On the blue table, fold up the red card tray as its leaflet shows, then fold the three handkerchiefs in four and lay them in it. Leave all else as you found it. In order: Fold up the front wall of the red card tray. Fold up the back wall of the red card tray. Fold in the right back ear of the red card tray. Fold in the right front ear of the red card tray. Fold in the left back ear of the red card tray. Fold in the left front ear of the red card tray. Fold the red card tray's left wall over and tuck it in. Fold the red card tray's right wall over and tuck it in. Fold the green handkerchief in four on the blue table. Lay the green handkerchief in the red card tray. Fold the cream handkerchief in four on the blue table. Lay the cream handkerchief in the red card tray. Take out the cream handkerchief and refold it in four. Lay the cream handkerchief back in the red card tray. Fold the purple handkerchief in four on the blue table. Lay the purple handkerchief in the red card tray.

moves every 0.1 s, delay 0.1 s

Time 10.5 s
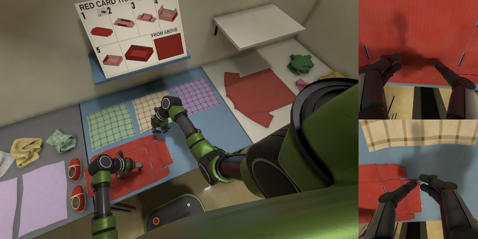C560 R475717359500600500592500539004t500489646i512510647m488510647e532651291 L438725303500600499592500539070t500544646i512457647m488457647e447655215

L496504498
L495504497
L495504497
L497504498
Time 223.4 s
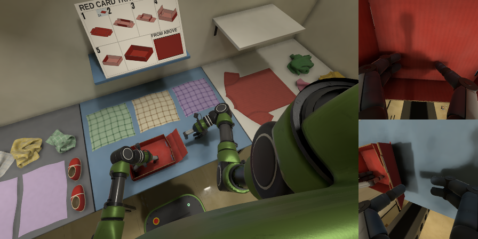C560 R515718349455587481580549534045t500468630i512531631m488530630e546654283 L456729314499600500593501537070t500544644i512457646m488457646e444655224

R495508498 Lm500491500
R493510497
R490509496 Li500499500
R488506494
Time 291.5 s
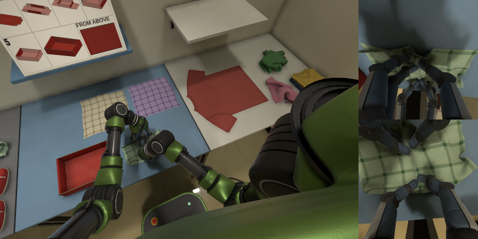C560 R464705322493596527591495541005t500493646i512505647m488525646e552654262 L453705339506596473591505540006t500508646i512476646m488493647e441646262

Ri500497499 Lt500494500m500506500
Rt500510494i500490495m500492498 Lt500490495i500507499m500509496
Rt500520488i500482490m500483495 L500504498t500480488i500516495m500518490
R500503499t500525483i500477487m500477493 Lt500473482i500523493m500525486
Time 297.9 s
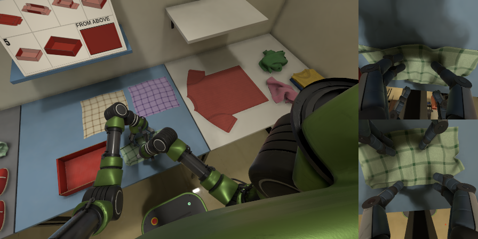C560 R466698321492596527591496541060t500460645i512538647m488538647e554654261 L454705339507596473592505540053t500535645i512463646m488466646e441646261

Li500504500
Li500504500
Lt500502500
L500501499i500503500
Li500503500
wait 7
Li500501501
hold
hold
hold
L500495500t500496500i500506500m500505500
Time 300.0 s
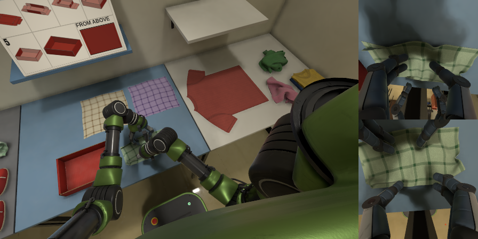C560 R466698321492596527591496541060t500460645i512538647m488538647e554654260 L452699339507596474592505540043t500531645i512472647m488470646e441646261

L466472491506498501500t500498500i500499500m500502500
R499499500499500500500 L459474487507498502500t500494499i500504499m500505499
R498499502498500499500 L456474486508498502500t500503501i500496501m500498501
R496500505496500499500 L455474486508498502500
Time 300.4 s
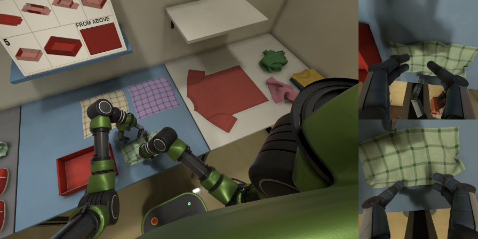C560 R466698322492596526591496541060t500460645i512538647m488538647e553654261 L439690336506598482591502542035t500526645i512475646m488474646e438649255

R495500506495500498500 L455475486508498502500i500497501
R494500508494500498500 L455478486507498502500m500499500
R493500509493501498500 L455481486506498502500
R493499510493501498500 L453485485504497502500
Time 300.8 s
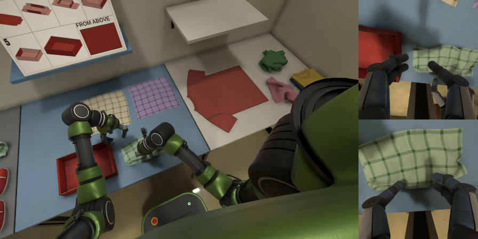C560 R464698324495598519591497541060t500460645i512538647m488538647e548655265 L423682332504600492589500545040t500529645i512472647m488472647e434650251

R493499510492500497500 L452490484503497502500
R493499510492500497500 L451493483502496502500
R492499510492500497500 L451494483502496502500
R492500510492500498500 L451494483502496502500
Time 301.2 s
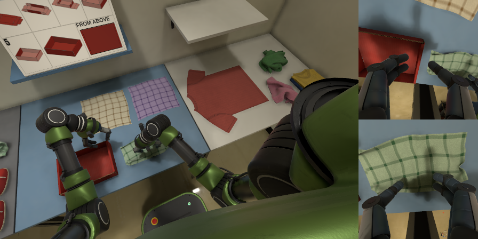C560 R462698328498600509591498541060t500461645i512538647m488538647e541655271 L406679326503600495587500549040t500529645i512472647m488472647e430650249

R493501510492500498500 L451494484502496501500
R495504508494500498500 L450494484502496501500
R497508505496500498500 L451494484502496502500
R498511502 L455495485502496502500
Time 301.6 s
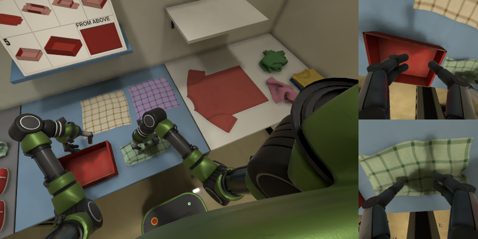C560 R460700331501600501591499541060t500460645i512538647m488538647e536654277 L388677321502600498585499553040t500529645i512472647m488472647e424649248

R500512500499500500500 L461495486502496502500
R501511500 L470496490
R501508500 L479498493501498501500
R501505500 L488499496
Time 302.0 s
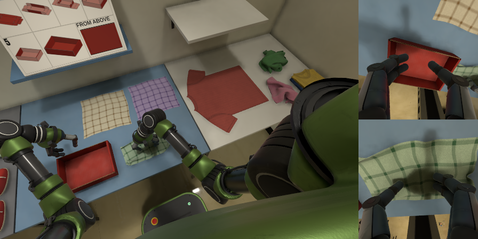C560 R459703331501600500591499541060t500461645i512538647m488538647e536654277 L377676317501600500583499556040t500529645i512472647m488472647e420648248

hold
hold
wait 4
R501502499
R501505499
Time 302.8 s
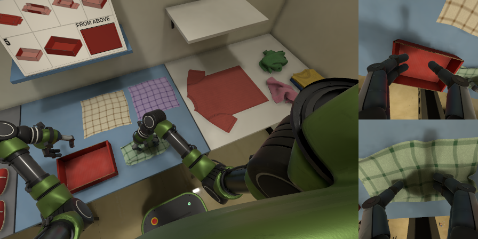C560 R459704331501600500591499541060t500460645i512538647m488538647e536654277 L375676317500600500582499557040t500529645i512472647m488472647e418647248

R501507499
R501506500
hold
R501505500
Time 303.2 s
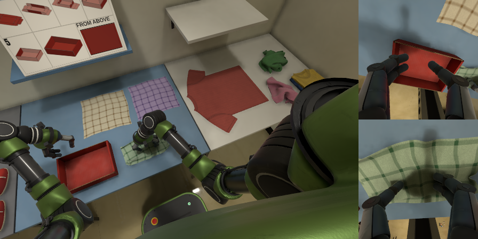C560 R459705331501600501591499541060t500461645i512538646m488538647e536654277 L375676317500600501582499557040t500529645i512472647m488472647e418647249

R501504500
Rt500500501
Rm500499500
R502503499
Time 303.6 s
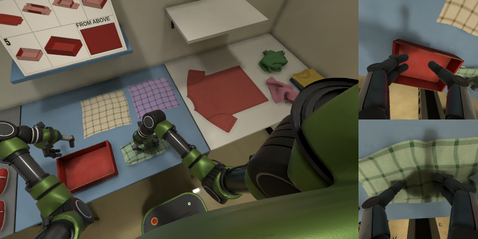C560 R459705331501600500591499541060t500461645i512538646m488539647e536654278 L375676317500600500582499557040t500529645i512472647m488472647e418647249

hold
hold
hold
Rt500505500i500495500m500495500
R501504499500500500500
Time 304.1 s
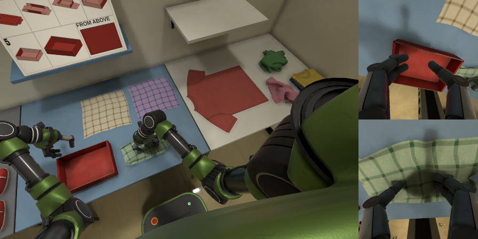C560 R459705331500600500591500541060t500461646i512538646m488538646e536654277 L375676317500600500582499557040t500529645i512472647m488472647e418647249

Rt500505500
R501503499t500505500i500495501m500495501
Rt500505500
Rt500505500i500495500m500495500
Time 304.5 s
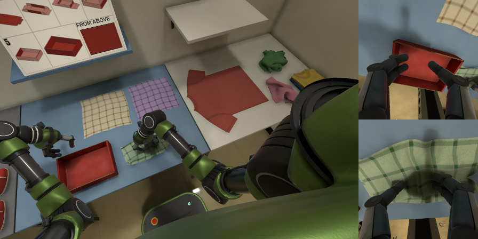C560 R459705331501600501591499541051t500466646i512535647m488535646e536654277 L375676317500600500582499557040t500529645i512472647m488472647e418647249

Rt500505500i500495500m500495500
Rt500505500i500495500m500495500
Rt500505500i500495500m500495500
Rt500506500i500495500m500495500
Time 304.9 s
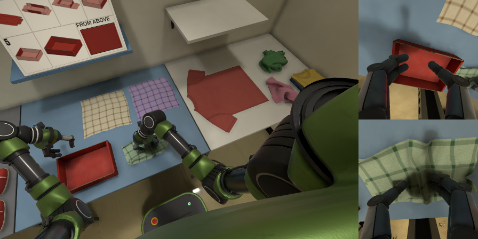C560 R459705331501600501591499541042t500471646i512531647m488531646e536654277 L375676317500600500582499557040t500529645i512472647m488472647e418647249

Rt500505500i500495500m500495500
Rt500505500i500495500m500495500
R502504499t500505500i500495500m500495500
Rt500505500i500495500m500495500
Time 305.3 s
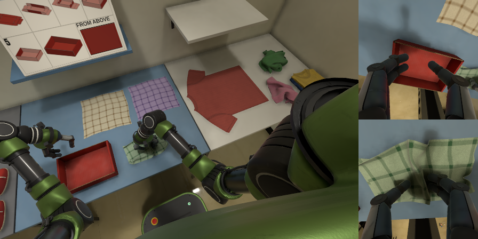C560 R459705331501600501591499541032t500477646i512526646m488526646e536654277 L375676317500600500582499557040t500529645i512472647m488472647e418647249

Rt500505500i500495500
Rt500505500i500495500m500496500
Rt500505500i500496500m500496500
Rt500505500i500496500m500496500
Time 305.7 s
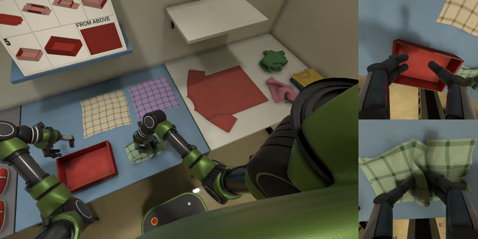C560 R459705331500600500591500541022t500482645i512521646m488522646e536654277 L375676317500600500582499557040t500529645i512472647m488472647e418647249

Rt500505500i500496500m500496500
Rt500505500i500496501m500496501
Rt500505500i500496501
Rt500505500i500496500m500496500
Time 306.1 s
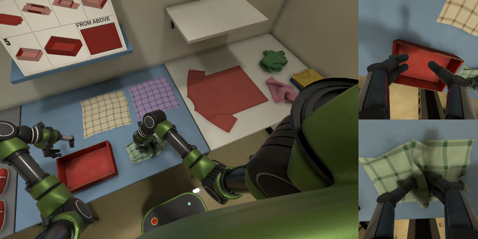C560 R459705331500600500591500541012t500488645i512518646m488518646e536654277 L375676317500600500582499557040t500529645i512472647m488472647e418647249

Rt500505500i500495500m500496500
Rt500505500i500495500m500496500
Rt500505500i500496500m500496500
Rt500505500i500496500m500496500
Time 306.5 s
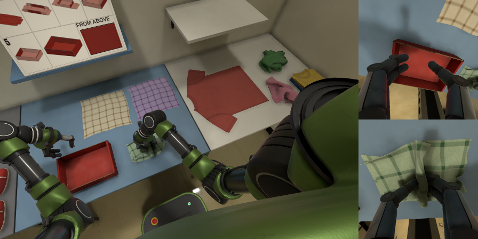C560 R459705331500600500591499541004t500493645i512514646m488515646e536654277 L375676317500600500582499557040t500529645i512472647m488472647e418647249

Rt500501500i500495500m500496500
Rm500495500
Ri500499500
Rm500494500
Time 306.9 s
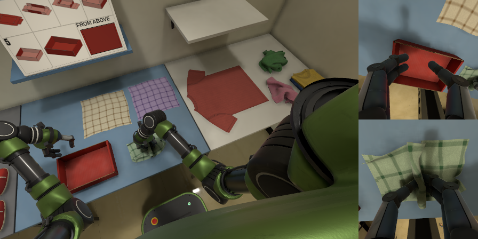C560 R459705331500600501591500541002t500494646i512512647m488513647e536654277 L375676317500600500582499557040t500529645i512472647m488472647e418647249

Rt500505498i500496499m500497499
Rt500511495i500491497m500493497
Rt500517491i500487495m500489495
Rt500517491i500486495m500488495
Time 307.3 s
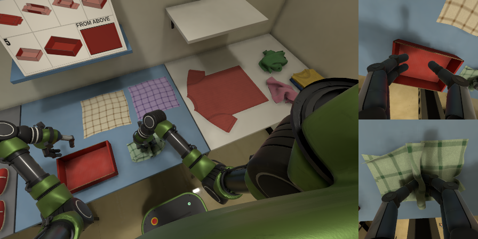C560 R459705331500600500591499541000t500494645i512511647m488510646e536654277 L375676317500600500582499557040t500529645i512472647m488472647e418647249

hold
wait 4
R501499499
R501497499
R501491499
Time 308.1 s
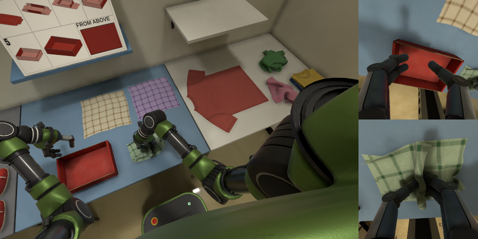C560 R459705331501600500591499541000t500495645i512511647m488510646e536654277 L375676317500600500582499557040t500529645i512472647m488472647e418647249

R501485499
R501479499
R501475500
R501473500
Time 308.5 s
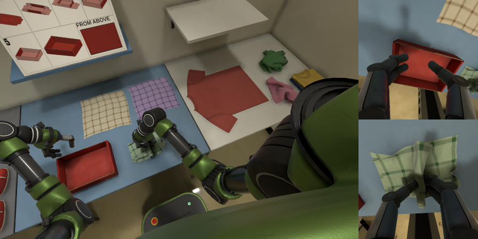C560 R459700331500600500591500541000t500495645i512510647m488510646e536654277 L375676317500600500582499557040t500529645i512472647m488472647e418647248

R501473500
R500473499
R498473499
R498473499
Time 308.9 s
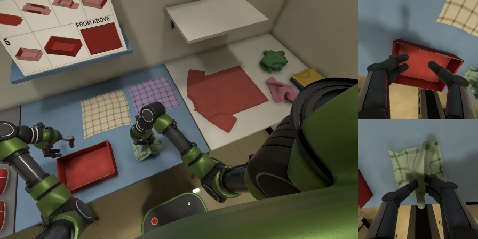C560 R459690331500600500591500541000t500495645i512510647m488510646e535654278 L375676317500600500582499557040t500529645i512472647m488472647e418647248

R497473499
R497473499
R497473498
R498476498
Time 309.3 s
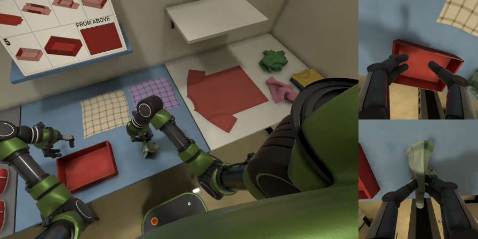C560 R458680331500600500591500541000t500495645i512510647m488510646e532653281 L375676317500600500582499557040t500529645i512472647m488472647e419647248

R498478498
R499483499
R499487499
hold
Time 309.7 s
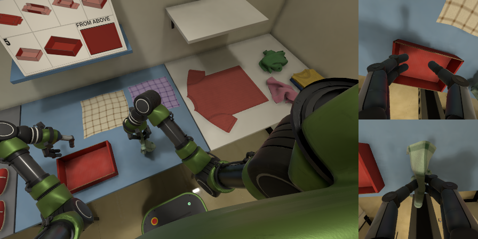C560 R457673330500600500591500541000t500495645i512510647m488510646e530652283 L375676317500600500582499557040t500529645i512472647m488472647e419647248

hold
hold
R501499500
hold
hold
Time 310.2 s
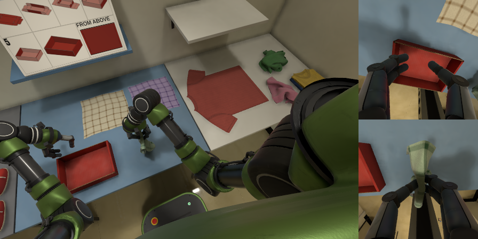C560 R457673330501600500591499541000t500495645i512510647m488510646e530652283 L375676317500600500582499557040t500529645i512472647m488472647e419647248

hold
hold
R502499500
hold
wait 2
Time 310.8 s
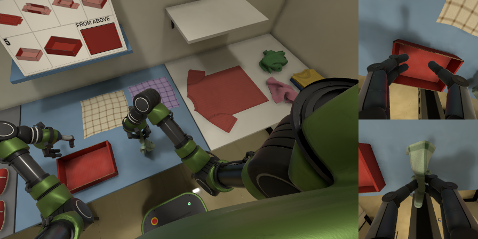C560 R457673331501600500591499541000t500495645i512510647m488510646e530652283 L375676317500600500582499557040t500529645i512472647m488472647e419647248

hold
hold
hold
hold
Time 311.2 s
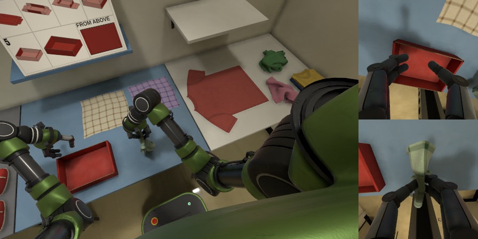C560 R457673331501600500591499541000t500495645i512510647m488510646e530652283 L375676317500600500582499557040t500529645i512472647m488472647e419647248

hold
hold
hold
hold
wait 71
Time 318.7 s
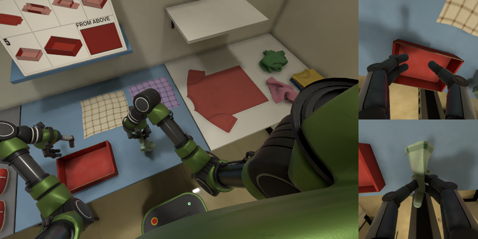C560 R457673331501600500591499541000t500495645i512510647m488510646e530652283 L375676317500600500582499557040t500529645i512472647m488472647e419647248

hold
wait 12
B500501500
B503509500
B508522500
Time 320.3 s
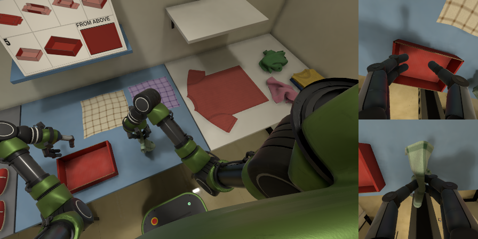C560 R456672330500600500591500541000t500495645i512510647m488510646e528652283 L374676317500600500582500557040t500529645i512472647m488472647e417647248

R498500499500500500500 B513536500
B516546500
Ri500488494 B518552500
B518552500
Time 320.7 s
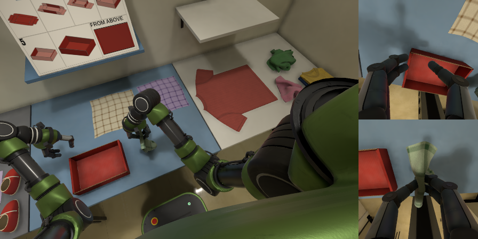C560 R456673331500600500591500541000t500495645i512510647m488510646e529652283 L374676317500600500582499557040t500529645i512472647m488472647e418647248

B516547500
L505497499500500501500 B513538500
B509525500
B504511500
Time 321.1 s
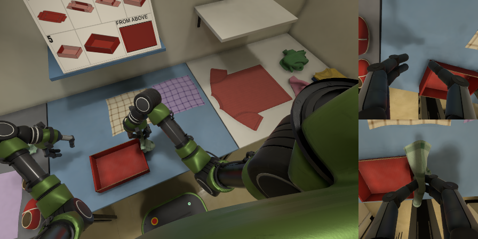C560 R458673331501600500591499541000t500496645i512511646m488510646e532652283 L376676317500600500582499557040t500529645i512472647m488472647e421647249

hold
hold
hold
hold
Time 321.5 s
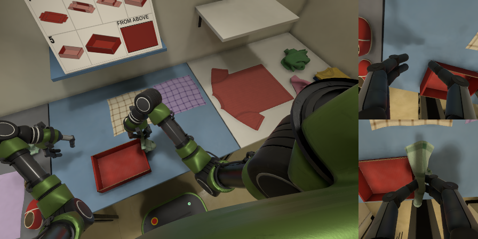C560 R457673331500600500591500541000t500496645i512511646m488510646e529652283 L375676317500600500582500557040t500529645i512472647m488472647e418647248

hold
hold
hold
hold
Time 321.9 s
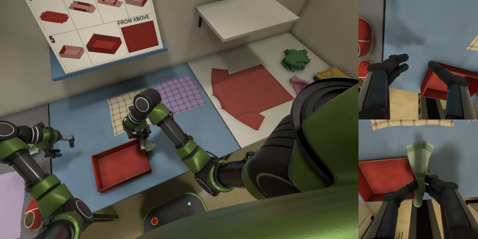C560 R457673331500600500591500541000t500496645i512511646m488510646e530652283 L375676317500600500582500557040t500529645i512472647m488472647e419647248

hold
hold
hold
hold
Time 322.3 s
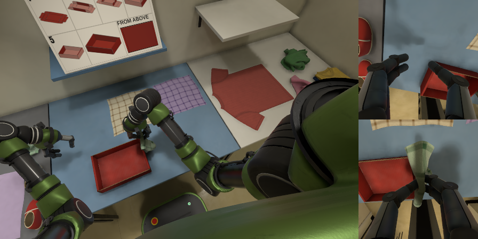C560 R457673331500600500591500541000t500496645i512511646m488510646e530652283 L375676317500600500582500557040t500529645i512472647m488472647e419647248

hold
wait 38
R501499497
R502499495
R503498491500501500500
